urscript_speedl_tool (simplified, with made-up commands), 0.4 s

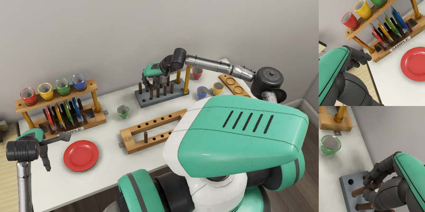R -17 986 851, 0 100 1, -92 0 39, 5, tips 15 36 124, 24 55 125, 6 57 125, -10 41 61, -21 40 56. L -348 858 465, 0 100 0, 39 0 -92, 96, tips 15 12 123, 21 -106 124, 4 -106 125, -13 -107 122, -28 -104 102. Base. Camera 1946, 1 80 60, 100 -2 0

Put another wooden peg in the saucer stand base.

right: speedl(in_tool([0.194, -0.100, -0.042, 0.01, 0.00, 0.26]), a=5)
right: rq_move(255)
right: set_thumb([0.000, 0.000, 0.000])
right: set_index([0.000, 0.000, 0.000])
right: set_middle([0.000, 0.000, 0.000])
right: set_ring([0.000, 0.002, -0.008])
right: set_little([-0.002, 0.001, -0.007])
left: speedl(in_tool([0.000, 0.000, 0.000, 0.00, 0.00, 0.00]), a=5)
left: rq_move(0)
left: set_thumb([0.000, 0.000, 0.000])
left: set_index([0.000, 0.000, 0.000])
left: set_middle([0.000, 0.000, 0.000])
left: set_ring([0.000, 0.000, 0.000])
left: set_little([0.000, 0.000, 0.000])
set_base([0.000, 0.000, 0.000])
